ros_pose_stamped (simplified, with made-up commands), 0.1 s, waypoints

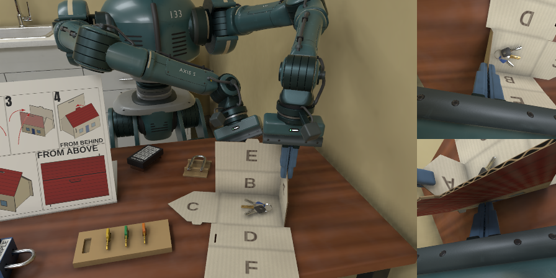R 489 156 58, 60 14 -79, -36 -83 -43, 0. L 578 192 105, 1 -2 -100, -40 -92 2, 1. Base. Camera 1077 -114 482, -85 24 -47, 27 96 -2
right_pose: {position: {x: 0.4887, y: 0.1556, z: 0.0575}, orientation: {x: -0.913, y: 0.248, z: -0.286, w: 0.156}}
right_gripper: {position: 0.0003}
left_pose: {position: {x: 0.5776, y: 0.1918, z: 0.1053}, orientation: {x: 0.979, y: -0.205, z: 0.005, w: 0.009}}
left_gripper: {position: 0.0012}
base: {forward: 0.0000, left: 0.0000, turn_left: 0.000}

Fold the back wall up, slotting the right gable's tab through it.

right_pose: {position: {x: 0.4602, y: 0.1339, z: 0.0682}, orientation: {x: -0.931, y: 0.240, z: -0.232, w: 0.147}}
right_gripper: {position: 0.0400}
left_pose: {position: {x: 0.5753, y: 0.1929, z: 0.1039}, orientation: {x: 0.978, y: -0.211, z: -0.001, w: 0.008}}
left_gripper: {position: 0.0008}
base: {forward: 0.0003, left: 0.0005, turn_left: 0.001}
